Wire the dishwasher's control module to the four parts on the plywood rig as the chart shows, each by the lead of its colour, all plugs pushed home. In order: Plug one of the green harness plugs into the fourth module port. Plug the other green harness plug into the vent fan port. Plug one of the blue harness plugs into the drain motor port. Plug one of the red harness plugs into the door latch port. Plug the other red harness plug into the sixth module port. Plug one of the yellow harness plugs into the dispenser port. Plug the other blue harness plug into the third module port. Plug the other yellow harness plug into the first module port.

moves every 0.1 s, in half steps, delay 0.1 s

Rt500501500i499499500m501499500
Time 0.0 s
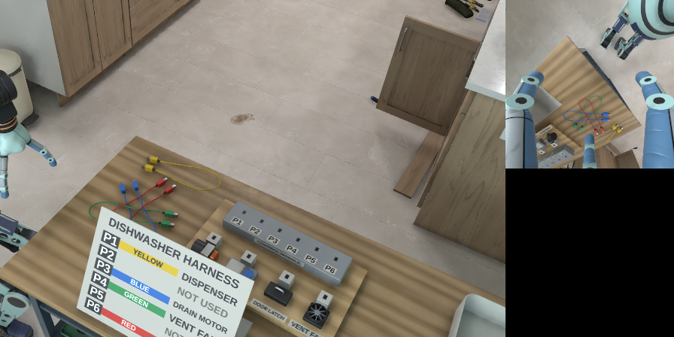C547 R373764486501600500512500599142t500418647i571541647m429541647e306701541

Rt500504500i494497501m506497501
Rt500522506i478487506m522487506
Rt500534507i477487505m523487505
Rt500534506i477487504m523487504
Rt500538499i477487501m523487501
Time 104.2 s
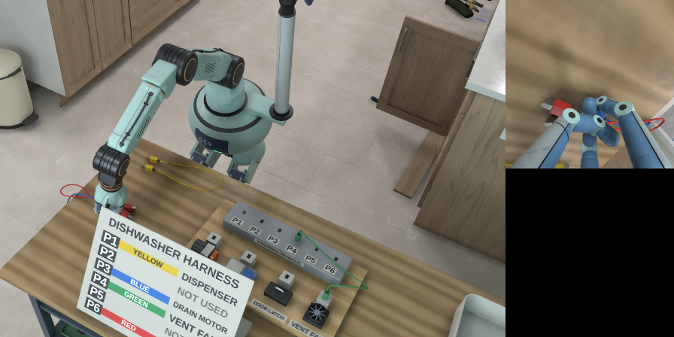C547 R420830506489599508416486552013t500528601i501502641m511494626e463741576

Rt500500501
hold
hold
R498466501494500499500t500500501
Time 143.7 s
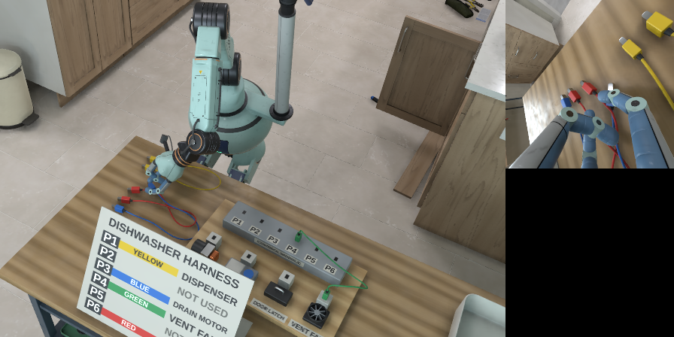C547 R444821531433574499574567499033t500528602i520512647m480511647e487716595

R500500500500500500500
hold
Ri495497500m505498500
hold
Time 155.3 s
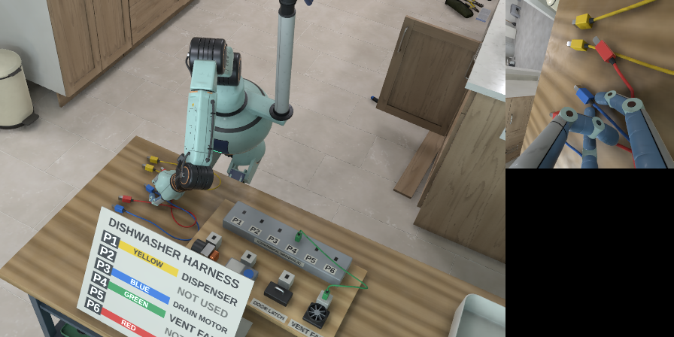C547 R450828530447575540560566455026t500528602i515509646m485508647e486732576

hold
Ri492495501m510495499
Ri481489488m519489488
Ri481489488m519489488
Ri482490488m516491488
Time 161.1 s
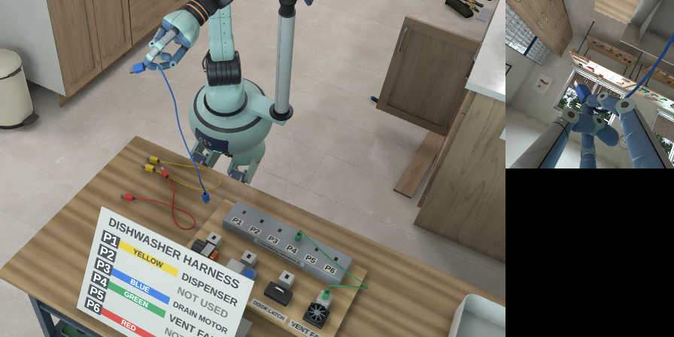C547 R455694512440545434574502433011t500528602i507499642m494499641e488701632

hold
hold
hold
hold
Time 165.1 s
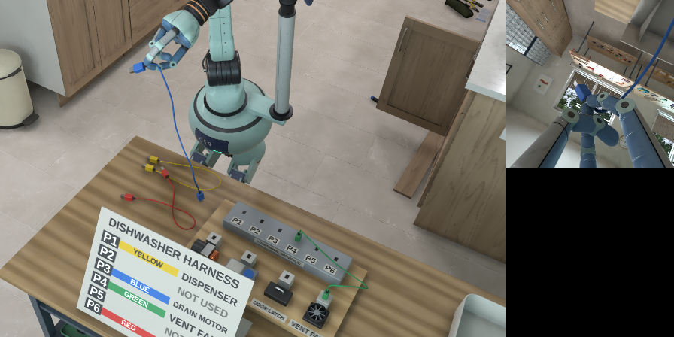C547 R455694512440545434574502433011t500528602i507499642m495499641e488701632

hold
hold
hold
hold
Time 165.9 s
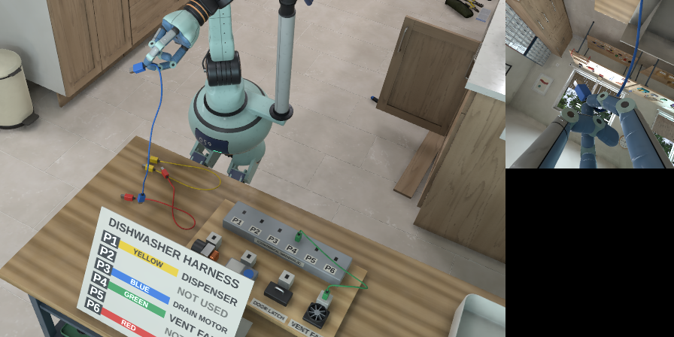C547 R455694512440545434574502433012t500528601i508499642m495499641e488701632

hold
hold
hold
hold
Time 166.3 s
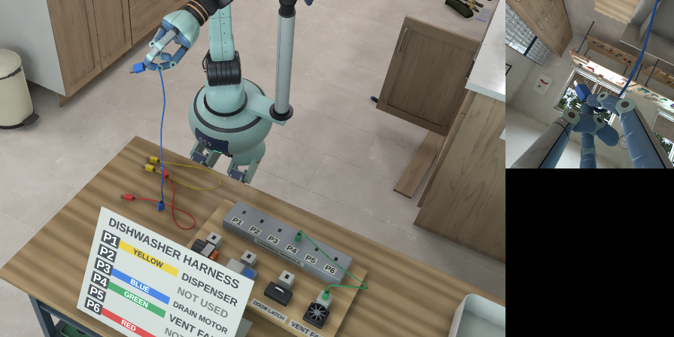C547 R455694512440545434574502433011t500528602i508499642m495499641e488701632

hold
hold
hold
hold
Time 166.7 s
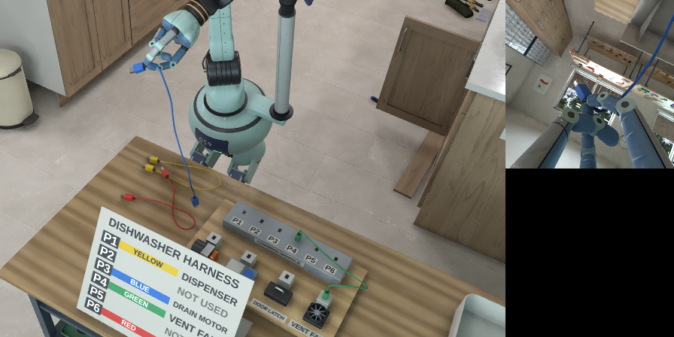C547 R455694512440545434574502433012t500528601i508499642m495499641e488701632

hold
hold
hold
hold
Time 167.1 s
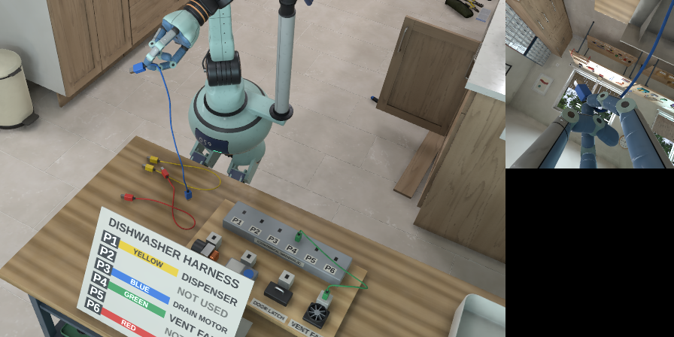C547 R455694512440545434574502433011t500528602i508499642m495499641e488701632

hold
hold
hold
hold
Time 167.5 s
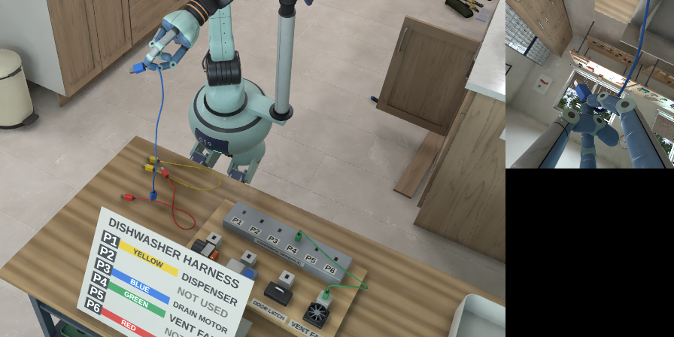C547 R455694512440545434574502433012t500528601i508499642m495499641e488701632

hold
hold
hold
hold
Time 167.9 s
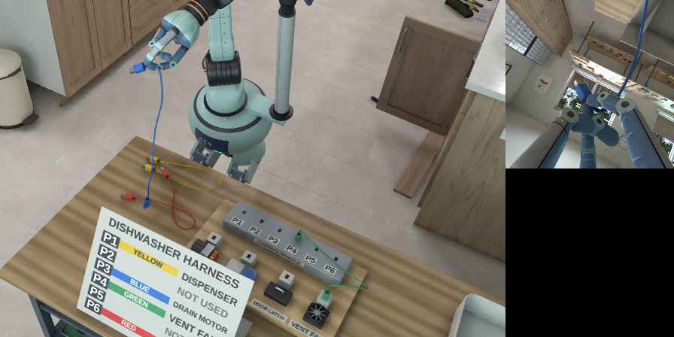C547 R455694512440545434574502433011t500528601i508499642m495499641e488701632

hold
hold
hold
hold
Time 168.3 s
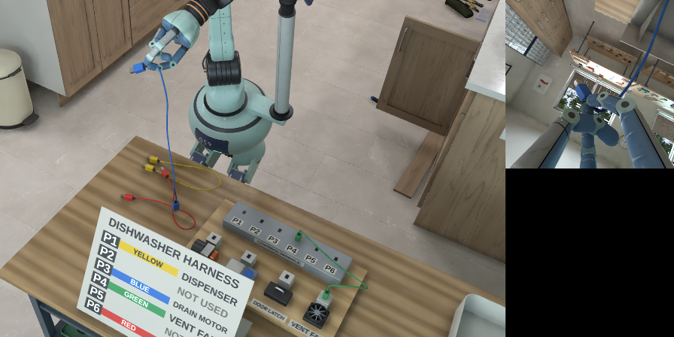C547 R455694512440545434574502433011t500528602i508499642m495499641e488701632

hold
hold
hold
hold
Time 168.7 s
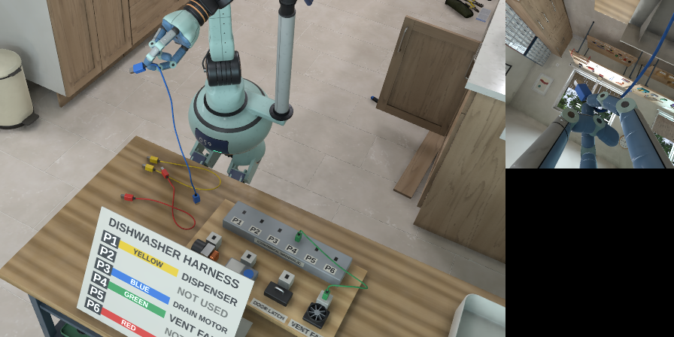C547 R455694512440545434574502433011t500528601i508499642m495499641e488701632

hold
hold
hold
hold
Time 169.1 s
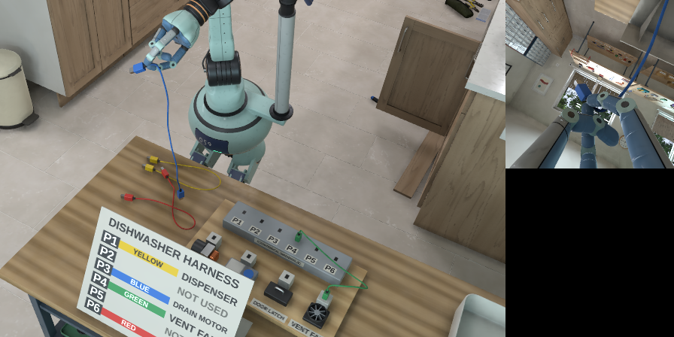C547 R455694512440545434574502433011t500528602i508499642m495499641e488701632

hold
hold
hold
hold
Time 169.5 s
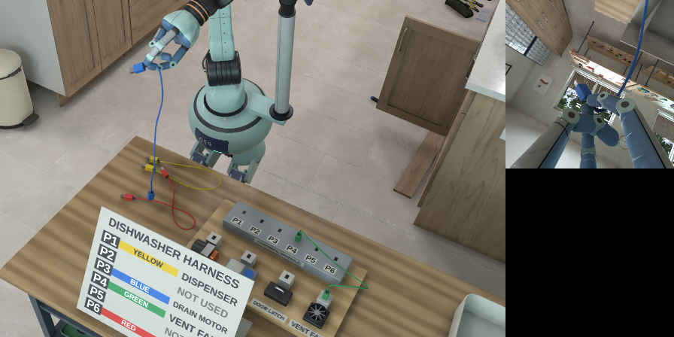C547 R455694512440545434574502433011t500528601i508499642m495499641e488701632

hold
hold
hold
hold
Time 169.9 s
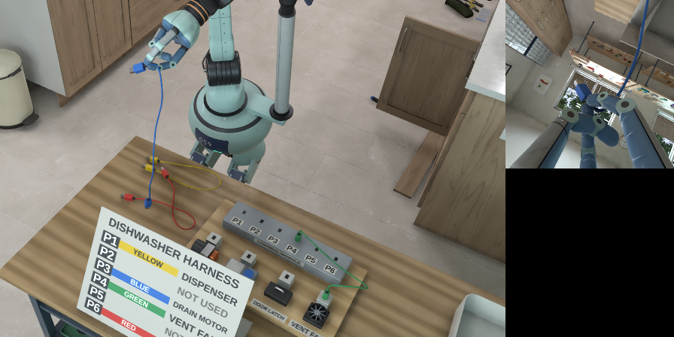C547 R455694512440545434574502433011t500528601i508499642m495499641e488701632

hold
hold
hold
hold
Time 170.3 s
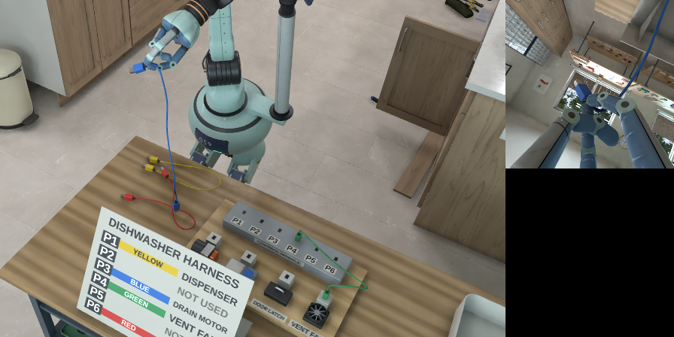C547 R455694512440545434574502433011t500528602i508499642m495499641e488701632

hold
hold
hold
hold
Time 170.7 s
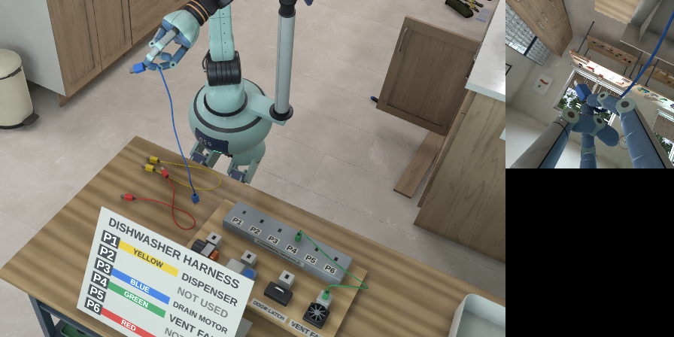C547 R455694512440545434574502433011t500528601i508499642m495499641e488701632

hold
hold
hold
hold
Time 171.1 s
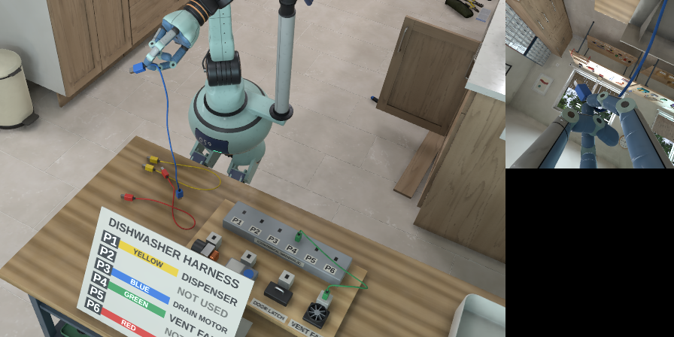C547 R455694512440545434574502433011t500528602i508499642m495499641e488701632

hold
hold
hold
hold
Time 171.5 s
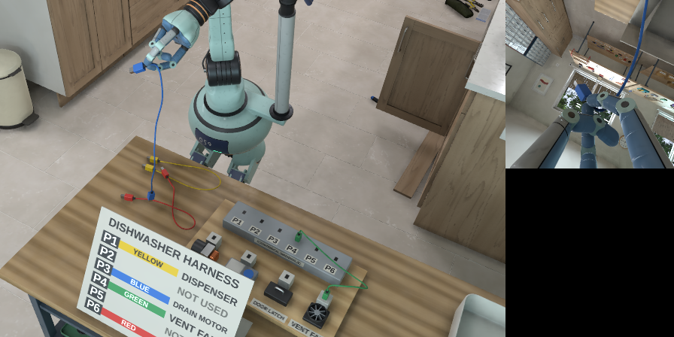C547 R455694512440545434574502433011t500528601i508499642m495499641e488701632

hold
hold
hold
R496506500
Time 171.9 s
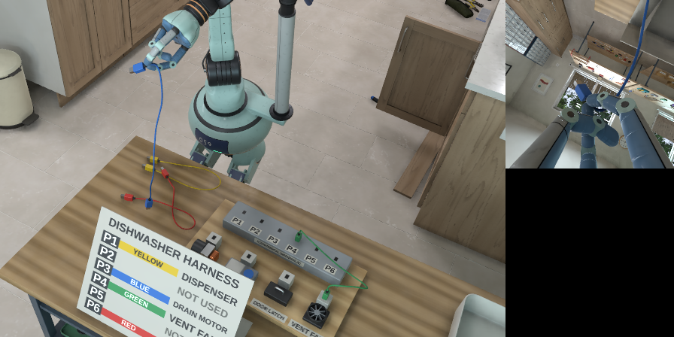C547 R455694512440545434574502433011t500528601i508499642m495499641e488701632

R489512502503502501500
R482514502504504502500
R474516500505506504500
R464514499504506507500
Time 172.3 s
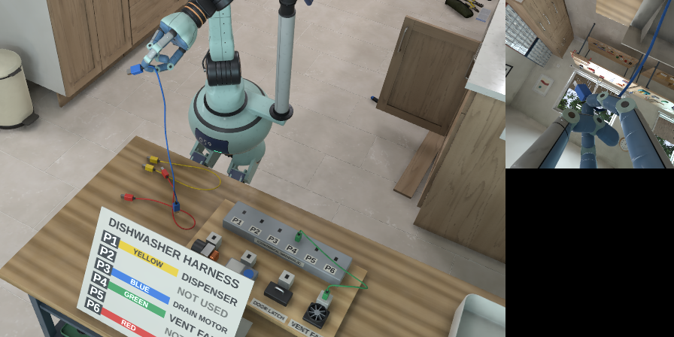C547 R452696512438545435573503432011t500528601i508499642m495499641e488701632

R455510500504508510500
R446504501501508513500
R438498499502510515500
R429496500502510518500
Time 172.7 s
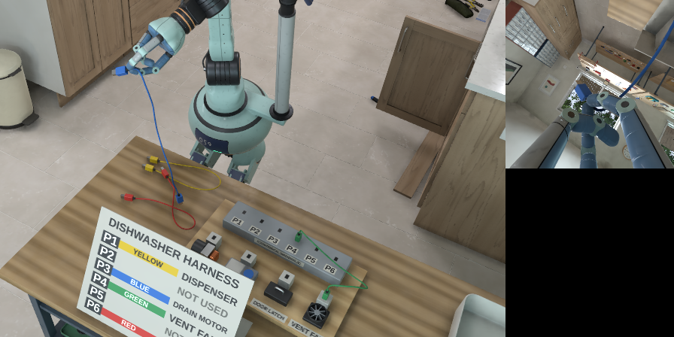C547 R443698512432542440569510428011t500528601i508499642m495499641e488701631

R426496499502510518500
R426494499503510519500
R423494498503510519500
R422498497504510518500
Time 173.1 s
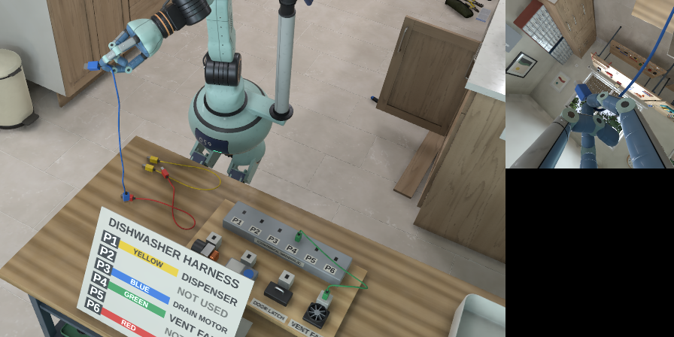C547 R427696512423534446562520424011t500528602i508499642m495499641e488702627

R426500499506508517500
R432510498508508516500
R440524498510506512500
R450542496514504510500
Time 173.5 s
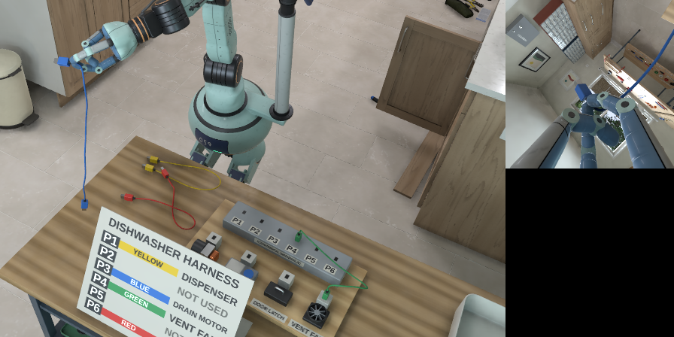C547 R410697512416526453554531422011t500528601i508499642m495499641e486704622

R457558499516504507500
R467576500518504503500
R482590497519502497500
R521590489509498487500
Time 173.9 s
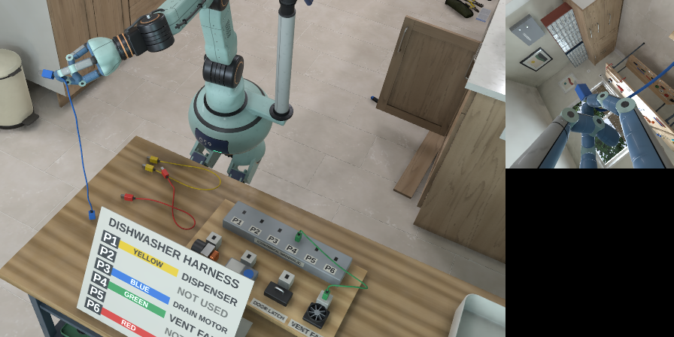C547 R400709511413527458550543425011t500528601i508499642m495499641e484705618

R564586481494496480500
R591578476480498472500
R598572472472500466500
R599566469465504463500
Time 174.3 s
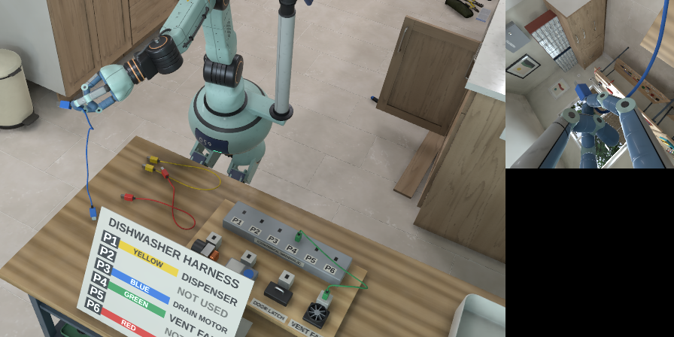C547 R412728507418537456556533424011t500528602i508499642m495499641e485704619

R601564469460508459500
R602562471458510456500
R600560471459514453500
R600560471457516451500
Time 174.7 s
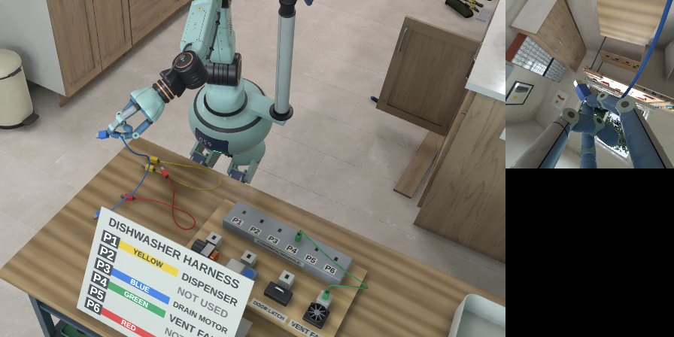C547 R434742501428545448556494417011t500528601i508499642m495499641e487704619

R599560469459518450500
R599560469461520449500
R599564469463522448500
R597566470466524450500
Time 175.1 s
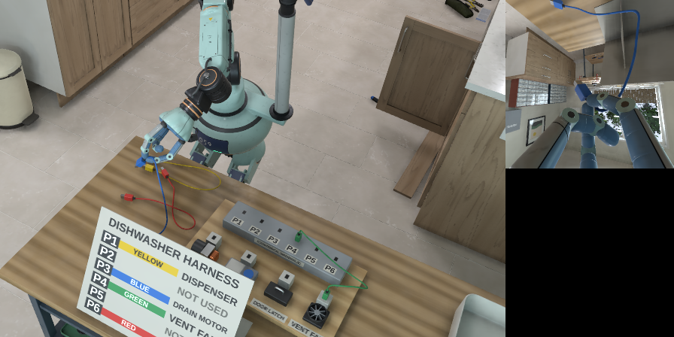C547 R455756494438553442534451420011t500528602i508499642m495499641e489705615

R593568472470524453500
R593572472474524455500
R592578473477524456500
R587582474483522461500
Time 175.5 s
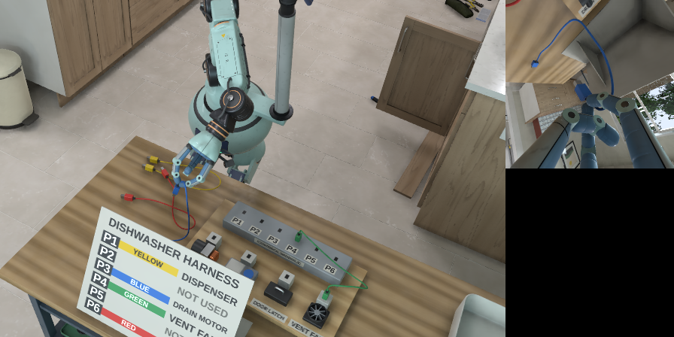C547 R477771487447559439498428431011t500528601i508499642m495499641e493709607

R583586474487518468500
R571586477496512479500
R553580483503506489500
R531568493506502494500
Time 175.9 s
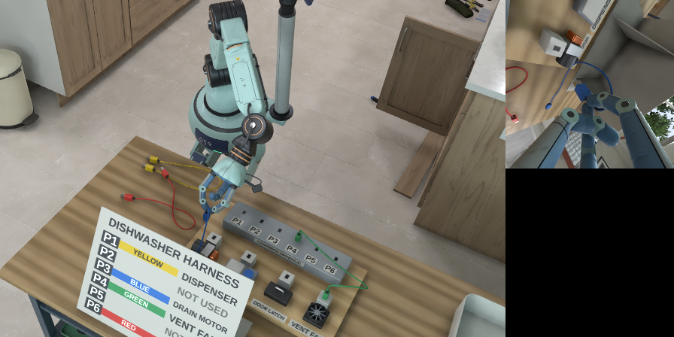C547 R494790482453566441472425440011t500528601i508499642m495499641e499715595

R512550497506498499500
R503530501
hold
R500500500
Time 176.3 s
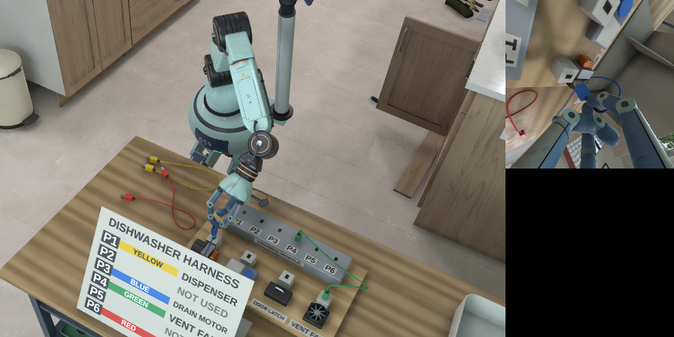C547 R499801481454569443470428437011t500528602i508499642m495499641e502719589

hold
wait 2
R500500500
hold
hold
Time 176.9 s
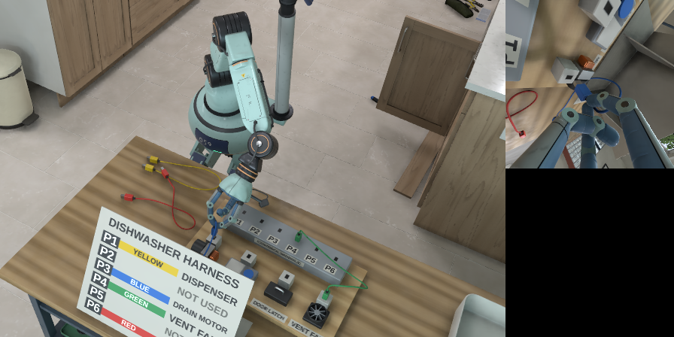C547 R499801481454569443470428437011t500528601i508499642m495499641e502719589

R500502500503506498500
R500504500505510497500
R500506500507510496500
R499506503507512496500
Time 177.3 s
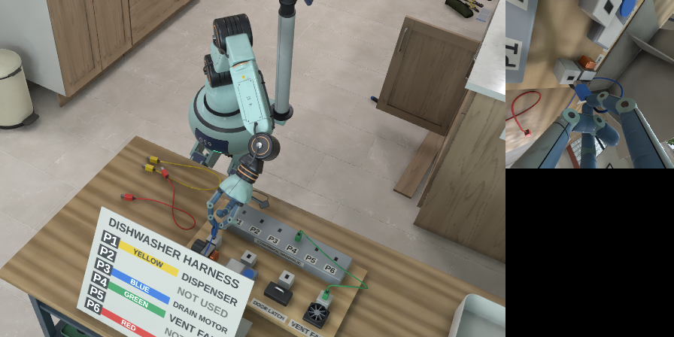C547 R499802481453571447466430437011t500528601i508499642m495499641e502720588

R499506503507512496500
R500506500505510497500
R500506500503506498500
R500510500
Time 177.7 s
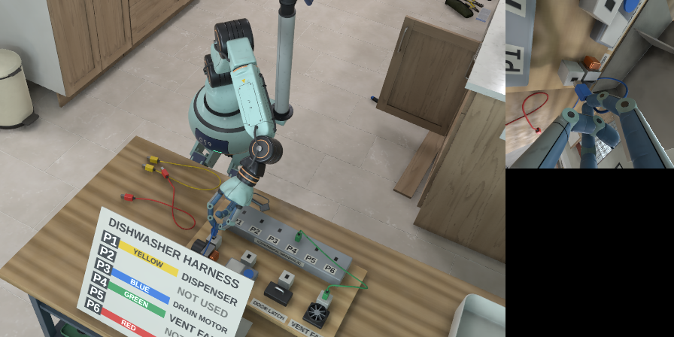C547 R499803481451574454458434437011t500528601i508499642m495499641e503722586

R498510501
R500510500
R500508500
R501508502
